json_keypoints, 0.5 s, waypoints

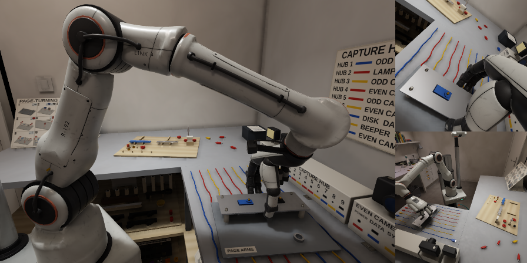R 446 -320 48, -3 3 -100, 70 72 0, 76, tips 21 18 177, 34 114 178, 9 115 178, -15 61 79, -31 60 72. Base. Camera -17 -500 380, 71 65 -27, 67 -74 0
{"arm": {"points": [448.7, -323.6, 167.9, 412.3, -354.7, 48.0, 478.8, -286.0, 48.1], "thumb": [21.2, 17.5, 176.8], "index": [33.7, 114.2, 177.7], "middle": [8.9, 114.7, 177.5], "ring": [-14.5, 61.2, 79.4], "little": [-31.4, 59.7, 72.2]}, "base": [0.0, 0.0, 0.000]}

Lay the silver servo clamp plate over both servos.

{"arm": {"points": [451.7, -325.6, 168.8, 420.5, -351.4, 48.8, 476.6, -293.4, 48.9], "thumb": [23.1, 27.6, 175.4], "index": [33.2, 108.8, 177.9], "middle": [8.9, 111.4, 177.0], "ring": [-15.1, 61.1, 78.7], "little": [-30.7, 59.6, 72.1]}}
